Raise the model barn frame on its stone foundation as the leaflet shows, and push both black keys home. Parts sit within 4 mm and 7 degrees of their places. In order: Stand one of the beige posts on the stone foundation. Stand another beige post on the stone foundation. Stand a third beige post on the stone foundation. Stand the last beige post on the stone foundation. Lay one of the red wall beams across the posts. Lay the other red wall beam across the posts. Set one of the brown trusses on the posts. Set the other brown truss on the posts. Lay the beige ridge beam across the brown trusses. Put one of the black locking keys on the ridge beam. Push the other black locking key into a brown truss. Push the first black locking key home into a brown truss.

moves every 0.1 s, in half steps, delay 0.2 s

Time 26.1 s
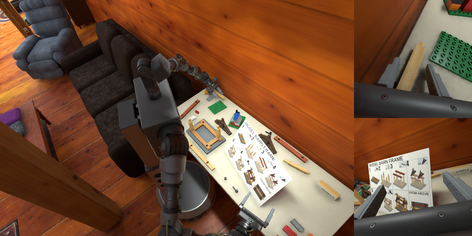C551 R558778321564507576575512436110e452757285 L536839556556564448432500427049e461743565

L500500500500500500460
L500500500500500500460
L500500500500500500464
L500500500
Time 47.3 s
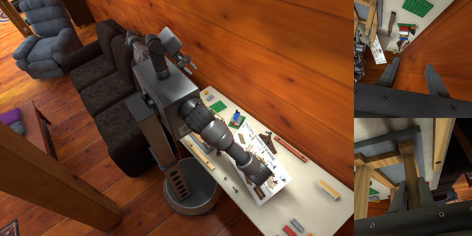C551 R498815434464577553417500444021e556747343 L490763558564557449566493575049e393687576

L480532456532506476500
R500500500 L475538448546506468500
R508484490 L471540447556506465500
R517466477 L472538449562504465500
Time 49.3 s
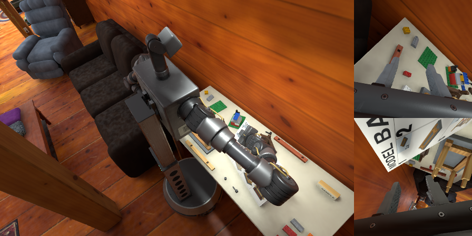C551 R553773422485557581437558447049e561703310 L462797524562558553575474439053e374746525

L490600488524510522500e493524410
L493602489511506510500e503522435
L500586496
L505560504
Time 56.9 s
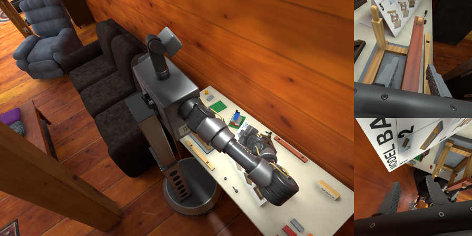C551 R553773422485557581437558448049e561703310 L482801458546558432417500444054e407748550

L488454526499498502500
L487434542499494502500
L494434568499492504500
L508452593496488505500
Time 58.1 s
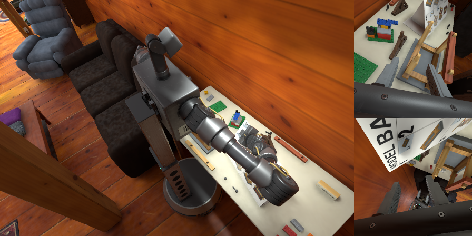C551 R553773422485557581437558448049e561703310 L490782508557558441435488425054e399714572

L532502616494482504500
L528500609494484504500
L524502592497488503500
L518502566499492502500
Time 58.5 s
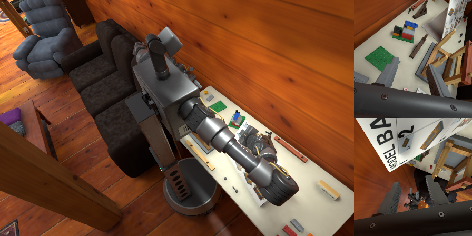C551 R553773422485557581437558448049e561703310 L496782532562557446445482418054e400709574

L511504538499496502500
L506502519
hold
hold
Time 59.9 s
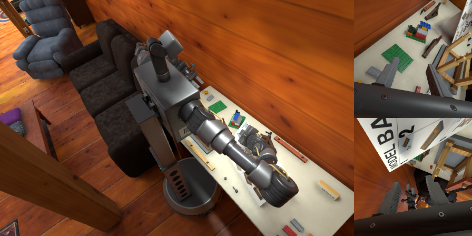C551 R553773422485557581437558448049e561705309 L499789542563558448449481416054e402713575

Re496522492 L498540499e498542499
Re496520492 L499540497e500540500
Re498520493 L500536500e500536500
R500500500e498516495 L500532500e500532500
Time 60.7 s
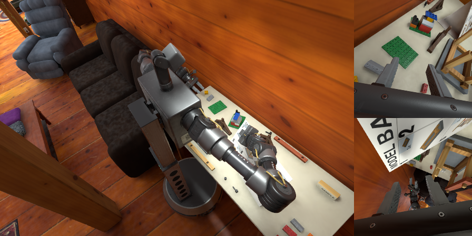C551 R553773422485557581437558448049e560712307 L499802542563558448449481416054e401727575

hold
hold
R516490504499498497504
R535474509500494494500
R560458516504482484500
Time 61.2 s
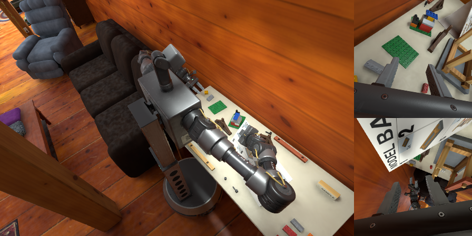C551 R553773422485557581437558447049e560712307 L499803542563558448449481416054e401728575

R583454518508470473500
R603466517511458459500
R614484510512452449500
R612512503512448445500
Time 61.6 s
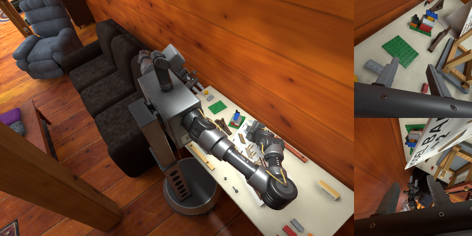C551 R567765425481557580455567441053e565711311 L499803542563558448449481416054e401728575

R601536497513448443500
R587556496513448443500
R578566497513448441500
R570574496512448438500
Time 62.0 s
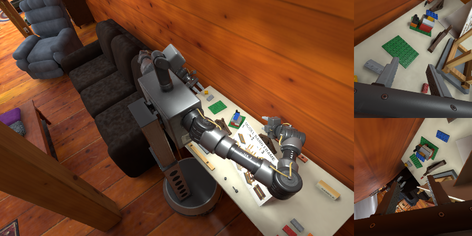C551 R589768425474558577507581441053e573715321 L499803542563558448449481416054e401728575

R566578495510448438500
R562580495508450439500
R561580497508450439500
R561584497506448438500
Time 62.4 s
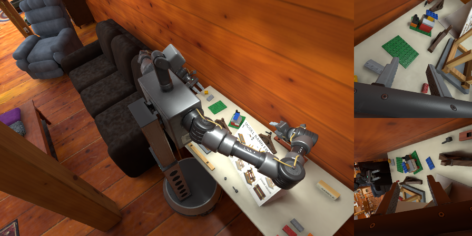C551 R603783424472563572558571460053e580719333 L499803542563558448449481416054e401728575

R563586496506446438500
R563592496503446439500
R563596496501448441500
R565600496498450442500
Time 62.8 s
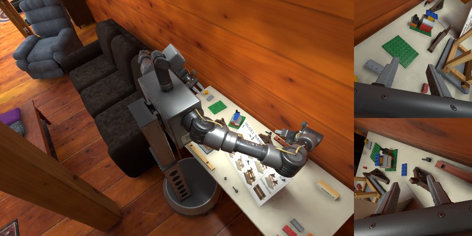C551 R616800424475571566591540492053e586722348 L499803542563558448449481416054e401728575

R558596498497456450500
R538582501495470466500
R517560506496484482500
R505532504
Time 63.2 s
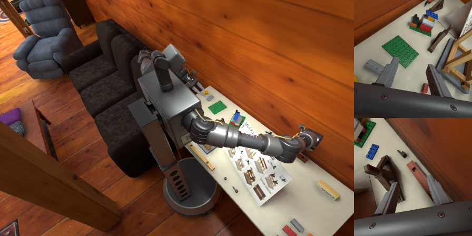C551 R628820423482580558597505524053e588729366 L499803542563558448449481416054e401728575

R497514501
hold
hold
hold
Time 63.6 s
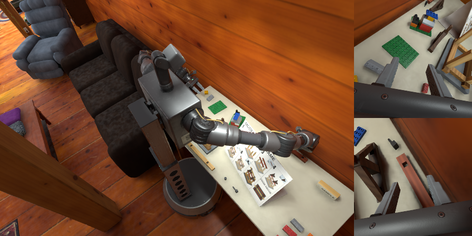C551 R629826424483581556596500528053e587731369 L499803542563558448449481416054e402728575

R499520508501502498500
R497540514
R494552517
R496548516
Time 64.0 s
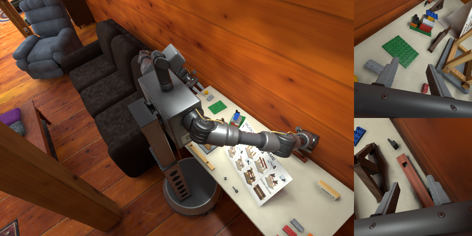C551 R629828425484581556596500527053e586735371 L499803542563558448449481416054e401728575

R495542513
R497530509 L500500500
R499516504
hold
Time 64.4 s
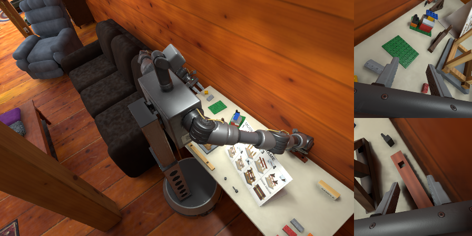C551 R628837428484581556596500527053e583742380 L499803542563558448449481416054e401728575

hold
R500500500500500500460
R500500500500500500460
R500500500500500500460
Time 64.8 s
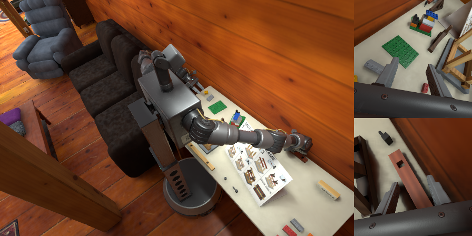C551 R628839428485581556596500527053e583743381 L499803542563558448449481416054e402728575

R500500500500500500463
hold
hold
hold
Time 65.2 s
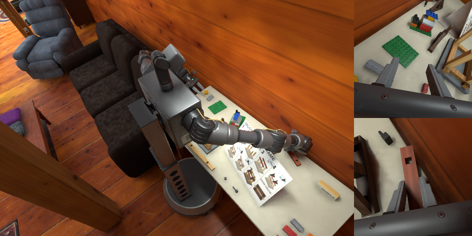C551 R628839428484581556596500527025e583743381 L499803542563558448449481416054e402728575

hold
R500478500
R497454501
R488424510
R468408522
R452396538
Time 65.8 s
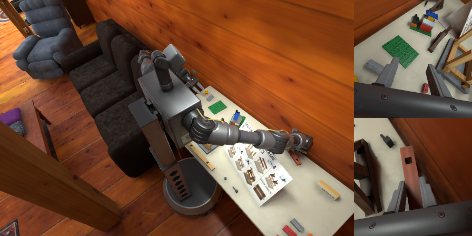C551 R628833429485581556596499527025e586735372 L499803542563558448449481416054e402728575

R437398549
R427400558502496501500
R425406558502492501500
R423408557499490502500
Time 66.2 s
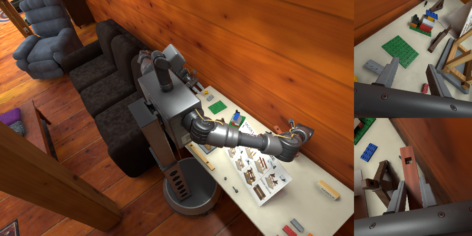C551 R617813437485581556596499527025e588723358 L499803542563558448449481416054e402728575

R420408556499490502500e512452502
R417410552499490502500
R414412549500490500500
R412414546500488500500
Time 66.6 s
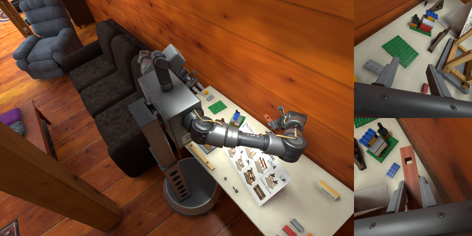C551 R602794448482581555594499533025e590714357 L499803542563558448449481416054e401728575

R409418543499488502500
R402420540501488503500
R397426536499490502500
R390440532500490500500
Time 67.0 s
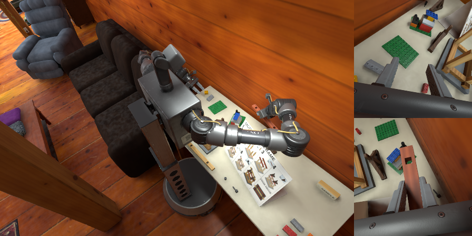C551 R583777457478581554592499540025e591707360 L499803542563558448449481416054e401728575

R384454532500488500500
R376474531500488500500
R374492530499490502500e505496579
R372512529499492502500e502506586
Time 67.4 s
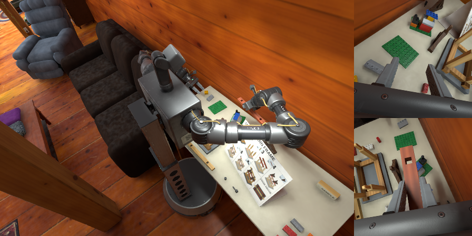C551 R561765464474581552589499546025e593703370 L499803542563558448449481416054e401728575

R374524530499492502500
R376536529500492500500
R379542528500492500500
R381550526500492500500
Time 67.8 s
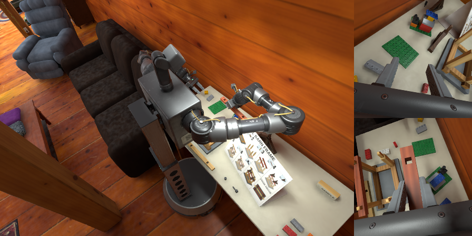C551 R535768470470581550586500551025e592706390 L499803542563558448449481416054e401728575

R387556524500494500500
R396560521500494500500
R410564518
R445562511
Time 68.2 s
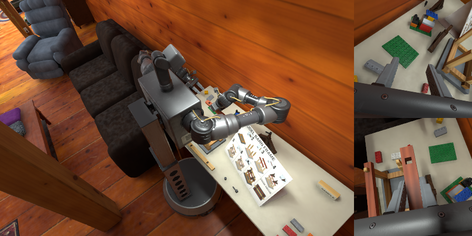C551 R511779476468582548583500556025e585718412 L499803542563558448449481416054e401728575

R478554502e482554502
R501532498e496528488
Re501508492
hold
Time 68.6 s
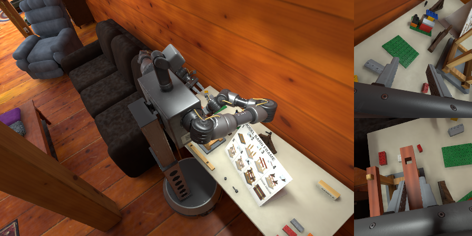C551 R501791478467582548582500557025e580729416 L499803542563558448449481416054e402728575

hold
hold
R500504500500498500500
R500510500
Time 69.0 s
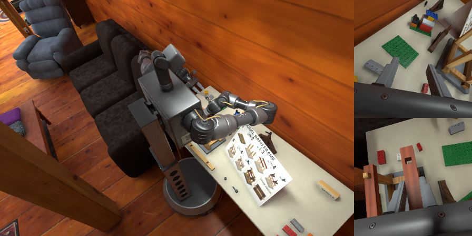C551 R501791478467582548582500557025e580730416 L499803542563558448449481416054e402728575

R501514498
R501514498
R500516500
R500520500
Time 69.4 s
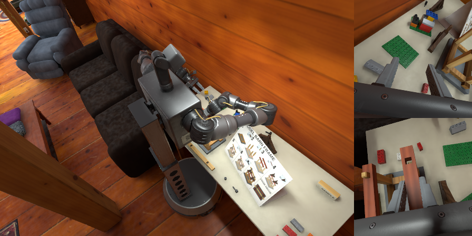C551 R502793478467581548582500557025e579732414 L499803542563558448449481416054e402728575

R500522500
R500522500
R500522500
R500520500
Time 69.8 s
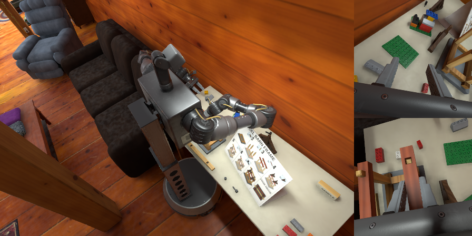C551 R501797478467581548582500557025e579736413 L499803542563558448449481416054e402728575

R500516500
R501510498
R501504498
R501502498500500500500
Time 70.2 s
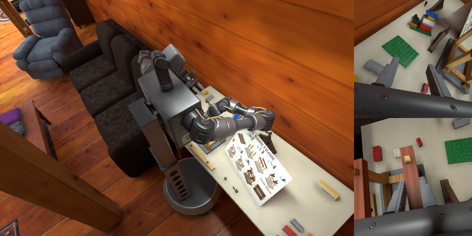C551 R501801478467581548582500557025e578739411 L499803542563558448449481416054e402728575

hold
hold
R500502500500500500528
hold
hold
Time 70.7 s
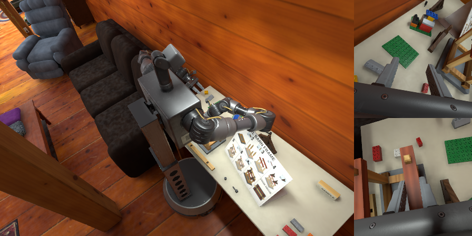C551 R501801478467581548582500557025e578739411 L499803542563558448449481416054e402728575

hold
hold
hold
R501488496
R506470489
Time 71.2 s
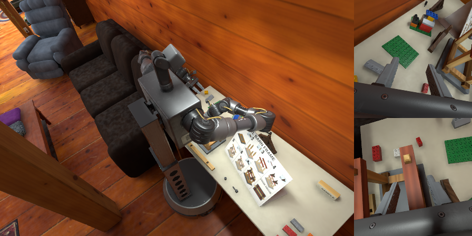C551 R501802478467581548582500557053e578740411 L499803542563558448449481416054e402728575

R519446484498508506500
R537424480493522512500
R566420478485538522496e545414459
R594432477482552532500e546422423
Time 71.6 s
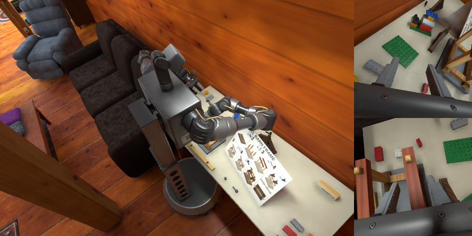C551 R504794476467581548584503554053e582731409 L499803542563558448449481416054e402728575

R612448480478564537500
R611460482477566538500
R607468482478566541500
R602472483478566541500
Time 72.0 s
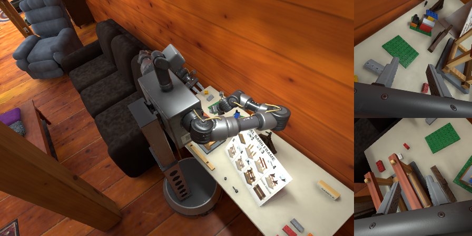C551 R523781471468580550595527517049e591718391 L499803542563558448449481416054e401728575

R599476481478566541500
R598480479478568541500
R594488477478566541500
R593492473478566543500e496486435
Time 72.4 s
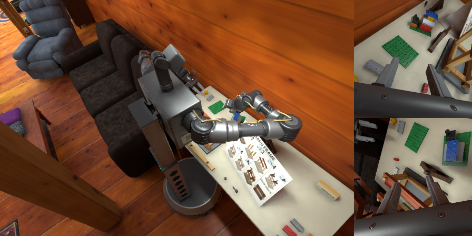C551 R544775468469579553579553468049e592713374 L499803542563558448449481416054e401728575

R592500470480566544500e494488440
R587508466480566544500e491500443
R583518460480566544500e489510445
R579528455480566544500
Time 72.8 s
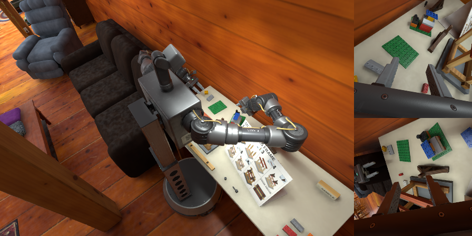C551 R563774462470578555536563431049e591712361 L499803542563558448449481416054e402728575

R574540451480564544500
R571548447481564546500
R567554446481564546500
R564560443481564546500
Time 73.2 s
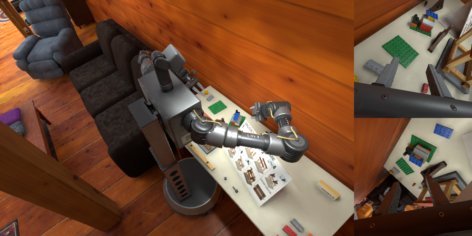C551 R579781453472577558481555418049e588716351 L499803542563558448449481416054e401728575

R563568438481564546500
R564576432481564546500
R561580433481560544500
R559582434485554541500
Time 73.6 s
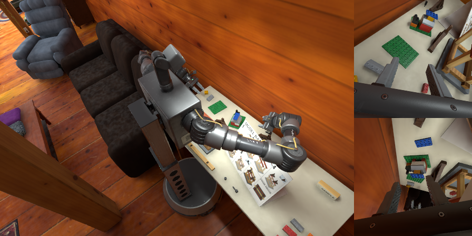C551 R592793441473575560432529433049e584722344 L499803542563558448449481416054e401728575

R543576452488542532500
R521564478493526519500
R505544498497512508500
hold
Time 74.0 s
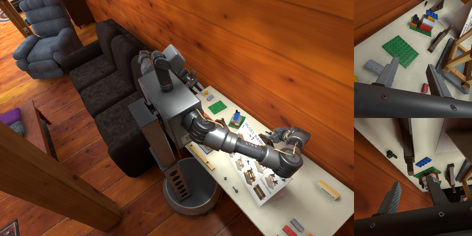C551 R602809429474574562409502459049e582729344 L499803542563558448449481416054e401728575

hold
hold
R500500500
R499504502
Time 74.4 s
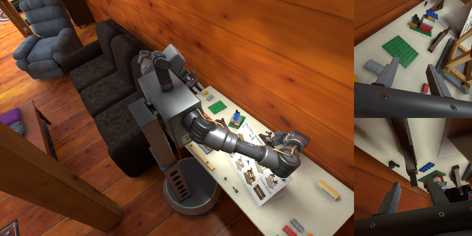C551 R603813429475574562407500462049e582731345 L499803542563558448449481416054e401728575

R495524507
R493544512498502499500e501520522
R489556517e498526527
R493552519
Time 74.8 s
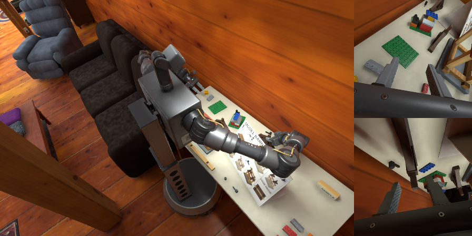C551 R602816430475574562408500462049e582733347 L499803542563558448449481416054e401728575

R493544514500500500500
R496532511
R498518506
hold
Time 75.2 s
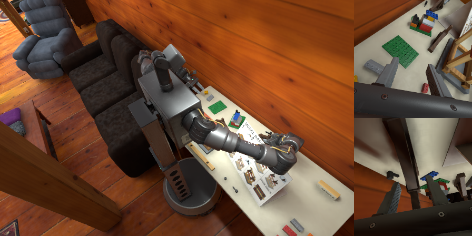C551 R601827434475575562407500463049e581738353 L499803542563558448449481416054e402728575

hold
R500500500500500500460
R500500500500500500460
R500500500500500500460
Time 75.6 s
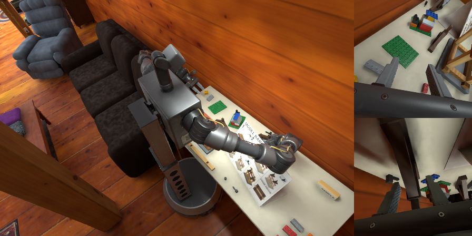C551 R601828434475575562407500463049e581739353 L499803542563558448449481416054e402728575

R500498500500500500460
R500498500500500500469
hold
hold
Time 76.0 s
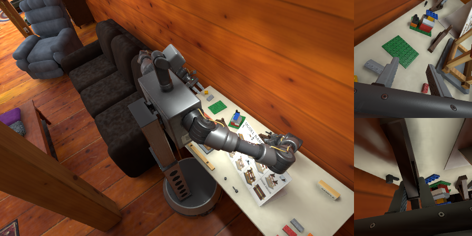C551 R601828434475575562407500463022e581739353 L499803542563558448449481416054e402728575

hold
R500478500
R497452503500498500500
R485418512505488498500
R468398524511476493500
R449388539516464491500
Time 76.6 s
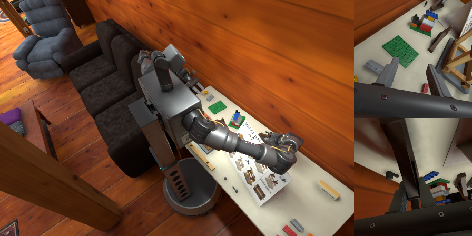C551 R600822434475575561408500462022e582735350 L499803542563558448449481416054e402728575

R435390548518456492500
R426392551518448492500e526450527
R419394551515440493500
R415400545509432493500
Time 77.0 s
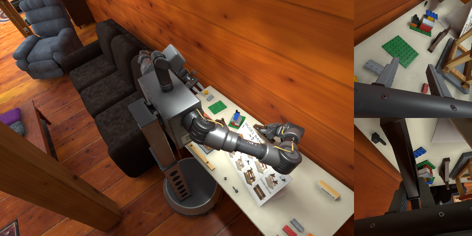C551 R589799442463570561421511440022e585725350 L499803542563558448449481416054e402728575

R406402540504424495500
R397414526497420497500
R386428513490420498500
R376452495484424496500
